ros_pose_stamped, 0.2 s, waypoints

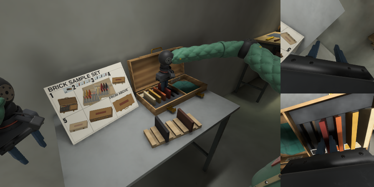R 746 -172 81, 0 0 -100, 13 99 0, 14. L 651 532 213, 0 0 -100, -46 89 0, 48. Camera 242 434 577, 65 -52 -56, -65 -76 -5
right_pose: {position: {x: 0.7458, y: -0.1717, z: 0.0806}, orientation: {x: 0.063, y: 0.998, z: -0.001, w: 0.000}}
right_gripper: {position: 0.0135}
left_pose: {position: {x: 0.6507, y: 0.5320, z: 0.2133}, orientation: {x: 0.238, y: -0.971, z: 0.000, w: 0.001}}
left_gripper: {position: 0.0479}

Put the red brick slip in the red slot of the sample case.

right_pose: {position: {x: 0.7453, y: -0.1711, z: 0.0753}, orientation: {x: 0.063, y: 0.998, z: -0.001, w: 0.000}}
right_gripper: {position: 0.0000}
left_pose: {position: {x: 0.6507, y: 0.5319, z: 0.2134}, orientation: {x: 0.238, y: -0.971, z: 0.000, w: 0.001}}
